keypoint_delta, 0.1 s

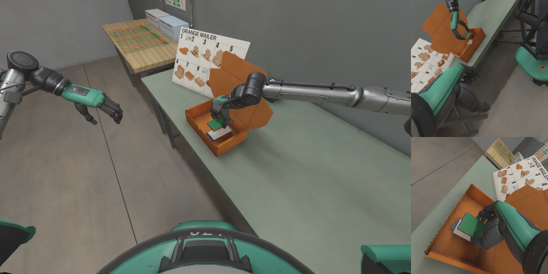R 55 401 393, 0 100 -1, -54 1 84, 44, tips 14 13 124, 21 72 126, 4 72 125, -13 72 122, -27 68 110. L -371 367 358, 1 100 -1, -100 1 -9, 70, tips 14 -4 125, 21 -90 126, 4 -89 126, -13 -90 122, -27 -90 109. Base. Head 0 48. Camera 1339, 0 79 61, 100 0 0

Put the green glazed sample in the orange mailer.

R503535501489502516505500491t500531493i499483496m500492497r500495499l500500500 L500500500496500499505500500i500500500m500500499r500500500l500499500 B500500500
